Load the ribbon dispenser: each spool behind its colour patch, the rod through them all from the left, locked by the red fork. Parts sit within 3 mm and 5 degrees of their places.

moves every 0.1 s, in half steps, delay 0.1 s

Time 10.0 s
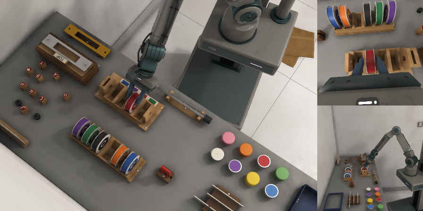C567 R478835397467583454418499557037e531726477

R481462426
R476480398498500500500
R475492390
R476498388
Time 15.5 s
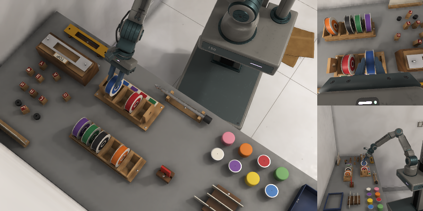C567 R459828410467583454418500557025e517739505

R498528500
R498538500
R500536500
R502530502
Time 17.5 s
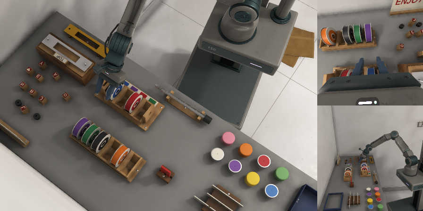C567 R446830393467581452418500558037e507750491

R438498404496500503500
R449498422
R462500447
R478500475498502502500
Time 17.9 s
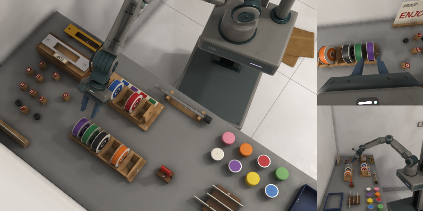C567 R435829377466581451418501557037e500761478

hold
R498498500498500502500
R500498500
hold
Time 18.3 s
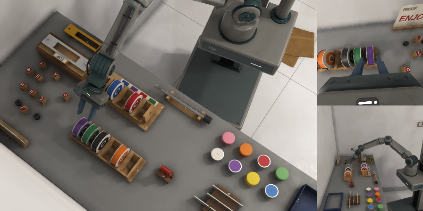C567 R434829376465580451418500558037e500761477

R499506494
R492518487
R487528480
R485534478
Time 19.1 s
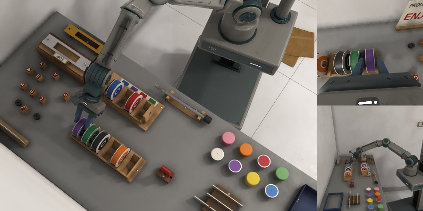C567 R430838370466580451418500558037e497770470

hold
hold
R500500500500500500463
hold
hold
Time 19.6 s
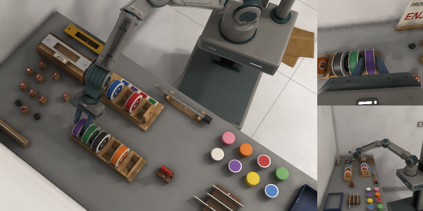C567 R430838370465580451418500558025e497770470

hold
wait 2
R505476505e502490512
R512452516e505472523
R530432540502500500500e517444546
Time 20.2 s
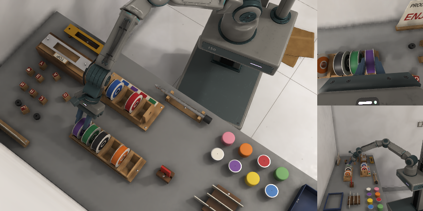C567 R431834371465580451418500558025e498768472

R553434559
R573448573
R587468575502500498500
R597488571504500497500
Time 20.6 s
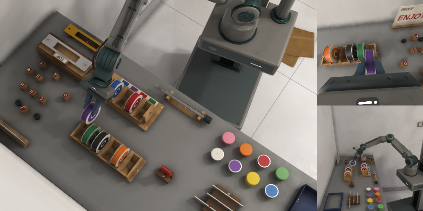C567 R444824384465580452418500558025e506751485

R601500569504498497500
R595514573504498497500
R581524575
R560528564502500498500
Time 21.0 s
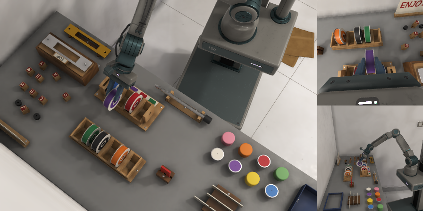C567 R463826398466582453418499557025e518736494

R541524547502500498500
R520514526
hold
R500502502
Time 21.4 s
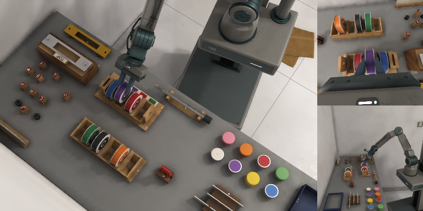C567 R468829404467582454418500557025e522733496

hold
hold
R500512498
R498528498
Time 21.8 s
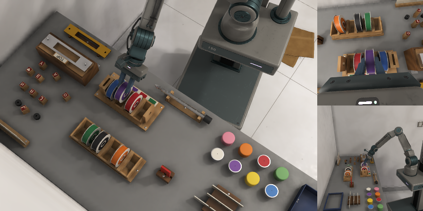C567 R468830404467582454418500557025e522733496

R498538498
R500536500e489508481
R502528500e492506485
R500522502e494504487
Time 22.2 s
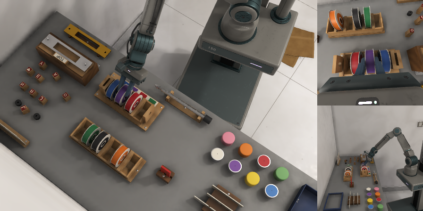C567 R468837404467582454418500557025e520734492

R500512500e499500490
R500506500500500500512e499500494
Re500500498
hold
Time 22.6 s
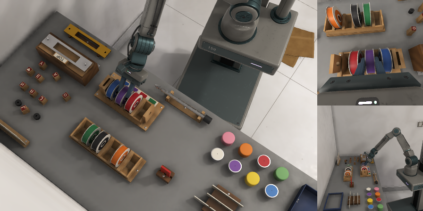C567 R468839404467582454418500557037e520734491

hold
hold
hold
R500480498
R497460494
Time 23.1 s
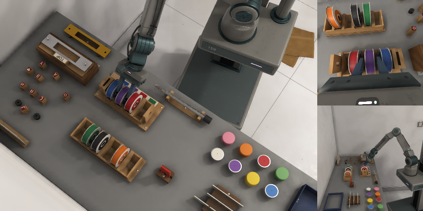C567 R468838404467582454418500557037e520734491

R480452473
R464462444498500500500
R448478420
R443490413498500502500
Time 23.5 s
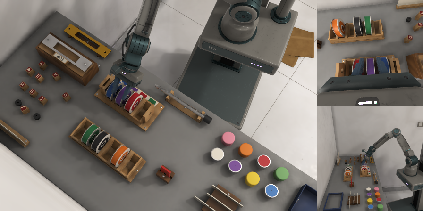C567 R462830395467582453418500557037e515739491

R441498409496500503500
R441500409
R441500413
R446498421498500502500
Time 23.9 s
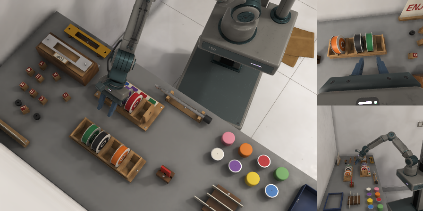C567 R449830377467581452418500557037e506751479

R457498435
R470498456496500503500
R484500476
hold
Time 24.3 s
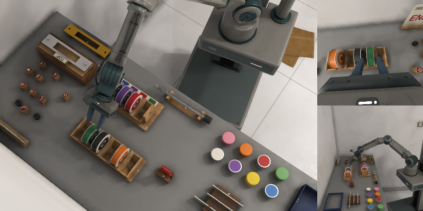C567 R442830367466580451418500557037e502759471

hold
hold
hold
hold
R493514491
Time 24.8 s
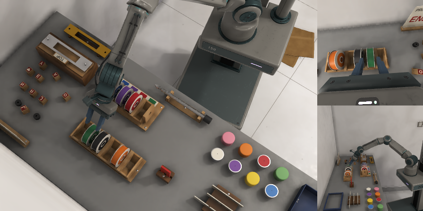C567 R442830367466580451418500557037e502759471

R485528482
R483538476
R487534478
R492520487
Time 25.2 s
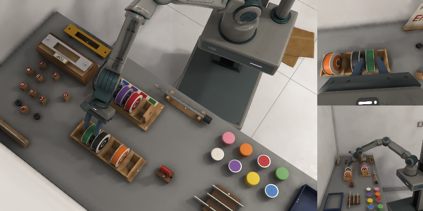C567 R439836363466580451418500557037e500765466

hold
hold
R500498502500502500462
R500500500
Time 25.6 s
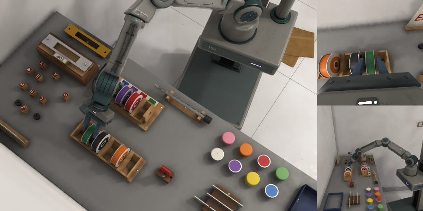C567 R439837363466580451418500557033e500765465

hold
hold
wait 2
R503480504
R508458511
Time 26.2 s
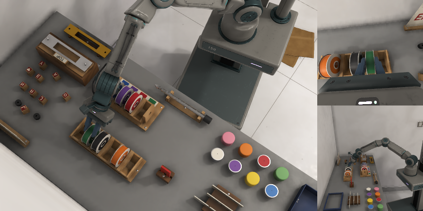C567 R439836363466580451418500558025e500765466

R518436528502500500500e511460537
R533430546e517446552
R545428558e529432563
R557430559e539426561
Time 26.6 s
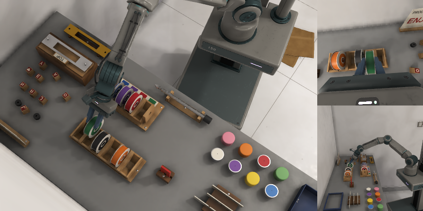C567 R445823371465580452418500558025e504754475

R573446548502498498500e546426552
R588464538e550428539
R601484528504500497500e556432524
R608496521
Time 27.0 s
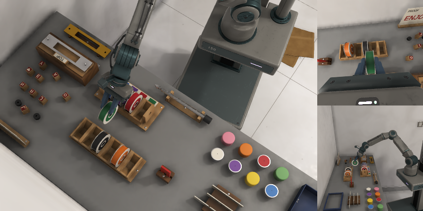C567 R461815379466581452418500558025e515739483

R606512521
R597526529502498498500
R578544539
R557556547502500498500
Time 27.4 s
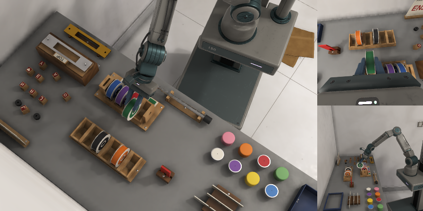C567 R481819384467582453418500557025e527728483

R538552541
R524540529
R512522514
hold
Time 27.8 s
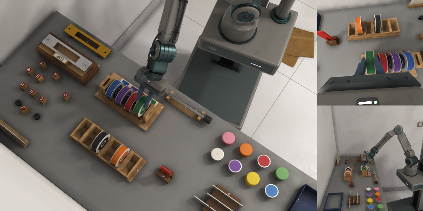C567 R487828390468582453418500558025e532725481

hold
R498514500
R498528500502500500500
R498538500
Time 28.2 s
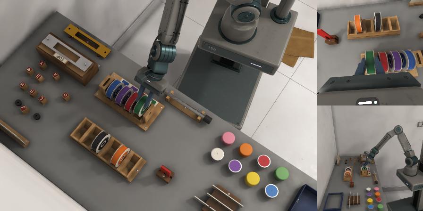C567 R487831390468583454418500557025e531725479

R500536500
R500530500
R502520500
R500512500
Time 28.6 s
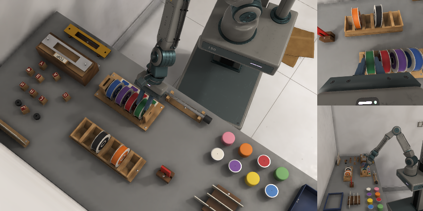C567 R487837390468583454418500558025e531726474

R500506502500500500512
hold
hold
hold
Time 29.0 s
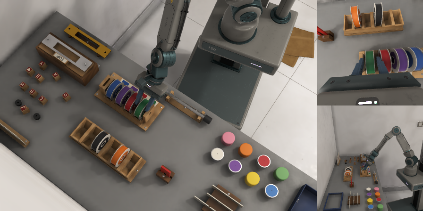C567 R487837390468583454418500558037e531726474

hold
hold
R502476498
R506456497498502500500
R522454495495512497500
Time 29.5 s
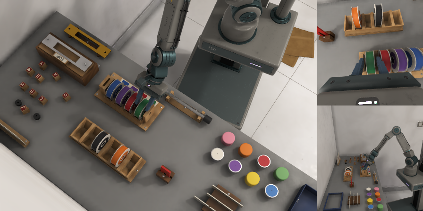C567 R487833390467583454419500558037e532725476

R539476492493522491500
R553494487488530488500
R557504486486534488500
R561508487486536486500e546484465
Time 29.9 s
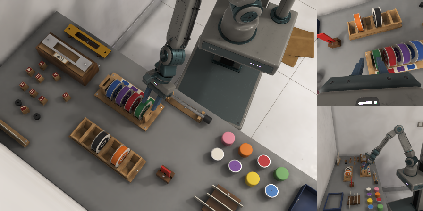C567 R496830388465582454431510571037e544719469

R561510489488536486500
R558512494488538486500
R561512491486536486500
R562512493486536486500
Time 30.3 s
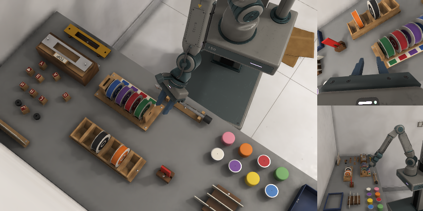C567 R508833385461581456452523585037e547719467

R560514496486536486509
R560514496488536486500
R562514495488536484500
R561512500486536486500e496506482
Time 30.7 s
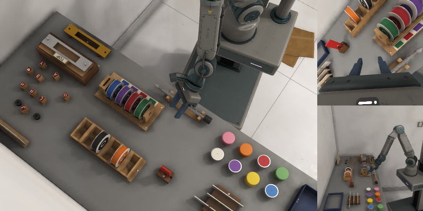C567 R520835384458581459477534591046e547719464

R561514502486536486500
R561516502488536486500
R561516502488536486500
R561514502488536486500
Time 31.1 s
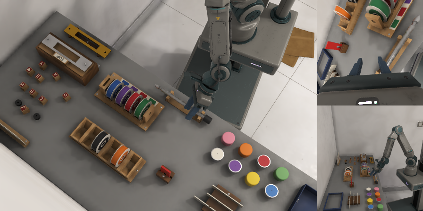C567 R532838384456581462503544590046e546721459

R561516504486536486500
R561516506486534486500
R561516506488534486500
R560516508488534486500
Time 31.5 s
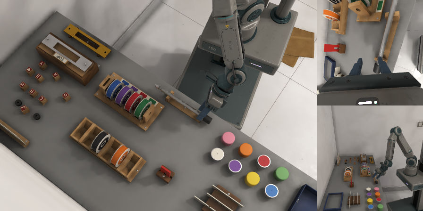C567 R545841385455582465529551581046e547723453

R555516506488534488500
R545512506490526489500
R533508503495518493500e497512478
R517506504497510496500
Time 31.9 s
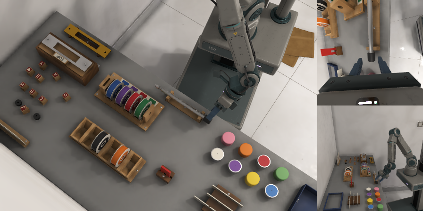C567 R554844386454583468547553571046e548725447

hold
hold
hold
R488516490500500498500
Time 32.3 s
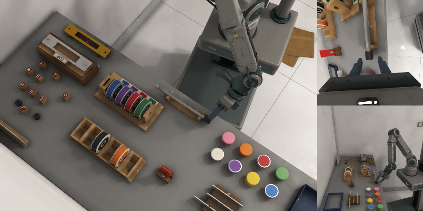C567 R555844386454583468548553569046e547726446

R479532481
R475542477
R477538481498500500500
R486524490
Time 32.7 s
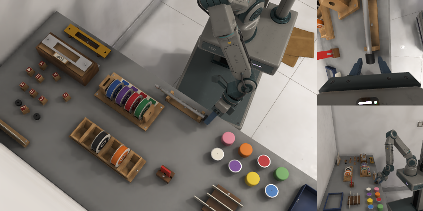C567 R550851382455583468549553569046e542732440

hold
hold
R500500502500500500460
R500500500500500500460
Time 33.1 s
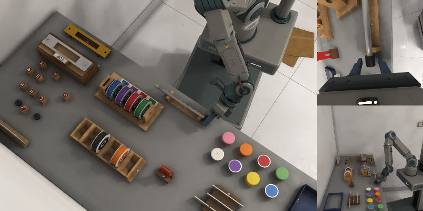C567 R550852382455583467549554569035e541733439

R500500500500500500465
hold
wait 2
R500476500
R503454494
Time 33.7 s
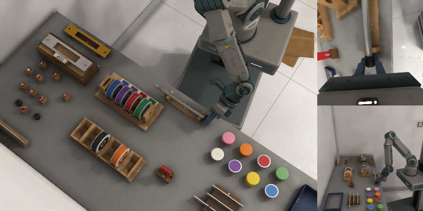C567 R550851382455583468549553569027e541732440

R515448466500500500500
R529460431500500498500e512504486
R527480401e498528458
R513492391497500496500e491542447
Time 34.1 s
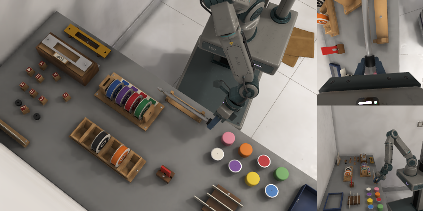C567 R554843370456584467550553569027e544731439

R491500392e485546448
R474500401496500499500e480544458
R467500422498500498500
R472500445
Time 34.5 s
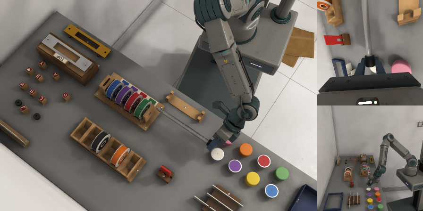C567 R550843350458584466551553568027e540740431

R484500472
hold
R500500500
hold
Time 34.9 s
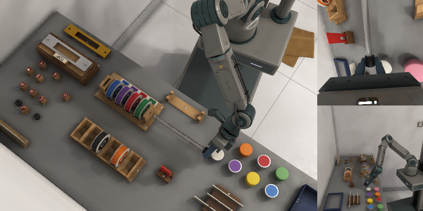C567 R548843346458584466551553568027e540742429

hold
R491504507501500504500
R482510515503498506500
R474512518503498506500
R472512518503500506500
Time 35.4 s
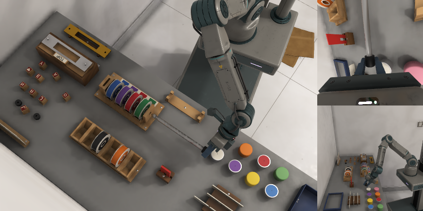C567 R546845348456583466549554569027e539742430

R469508523
R461506528503500504500
R448500536e476490532
R439500541
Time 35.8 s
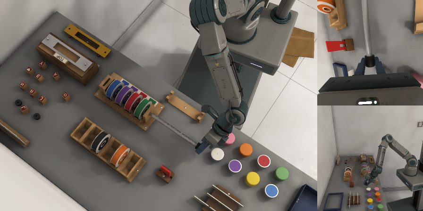C567 R539847353455583467548554569027e537740434

R433498544
R432500546
R431498544
R432500546
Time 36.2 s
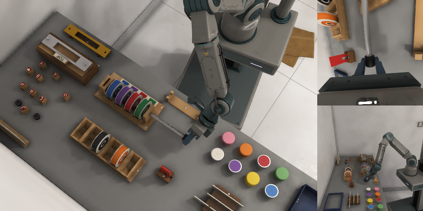C567 R526847362455583467548554569027e532737443

R431498544e480488545
R434498546e478492545
R435498543
R437500543
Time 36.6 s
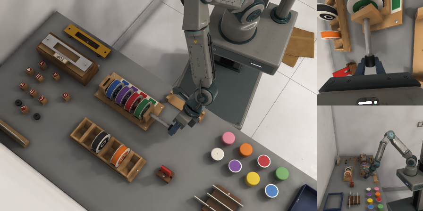C567 R513847371455583467548554569027e529735452

R444498536
R452498531502502502500
R458498528
R461500526
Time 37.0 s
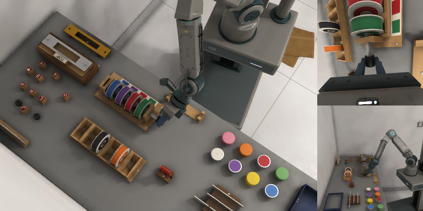C567 R502847379454583468548553569027e527733458

R471500520
R480498515
R489498508
R495500505500500500517
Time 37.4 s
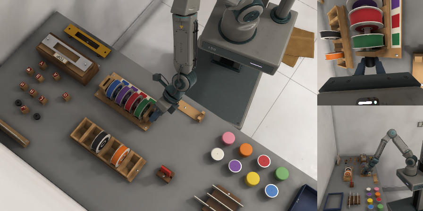C567 R497847382454583468548553569027e527733460

R496500503
hold
hold
hold
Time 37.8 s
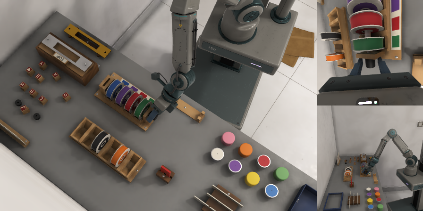C567 R496847383454583468548553569044e527733460

hold
R513480504
R523460507500498500500
R526452498503488506500e535468517
R522462485507478509500e523482507
